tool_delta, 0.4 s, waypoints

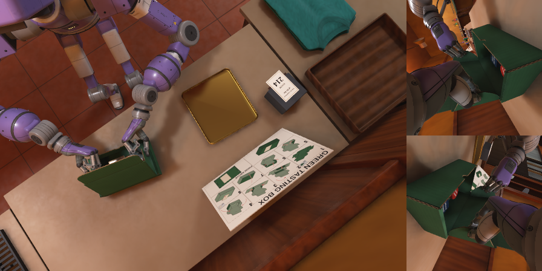R -391 1037 19, 30 31 -90, 95 -3 30, 0, tips 15 29 123, 21 41 122, 5 41 122, -10 42 56. L -223 1038 85, 40 31 -86, 90 3 43, 0, tips 16 -30 123, 22 -41 122, 6 -42 123, -10 -43 56. Base. Camera 1179, 0 99 15, 100 0 0

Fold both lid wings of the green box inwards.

R525496495499470502500t505538481i494486491m498487491r500500500 L525505495502470498500t504461481i494513492m498516487r500501501 B499501500
